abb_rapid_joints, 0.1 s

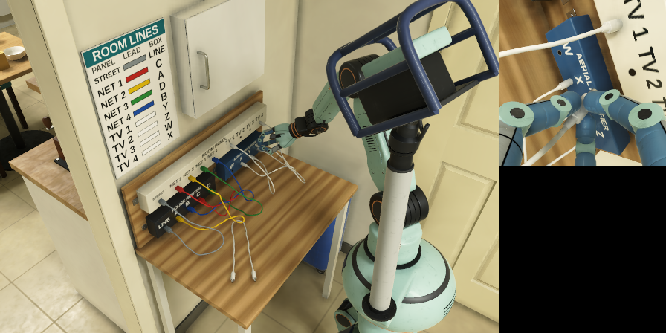R joints 29 26 118 106 38 -78, 555 -151 214, 75 22 -62, 54 -75 38, 8, tips 0 -10 147, 9 5 147, -12 11 147. Torso joints 300. Base. Camera -186 913 1200, 46 -61 -64, -80 -60 -1
MoveAbsJ [28.6,25.9,117.8,105.8,37.5,-78.4], vmax, fine, tool0;
g_MoveTo 8.3;
Set_thumb [0.0,-10.2,146.8];
Set_index [8.7,4.7,146.9];
Set_middle [-12.4,10.7,147.0];
Set_torso [300.2];
Set_base [0.0,0.0,0.0];

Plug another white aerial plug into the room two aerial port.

MoveAbsJ [23.9,26.7,115.6,117.9,29.6,-79.9], vmax, fine, tool0;
g_MoveTo 0.0;
Set_thumb [0.0,-2.0,142.6];
Set_index [8.8,4.7,146.9];
Set_middle [-5.8,-0.4,141.8];
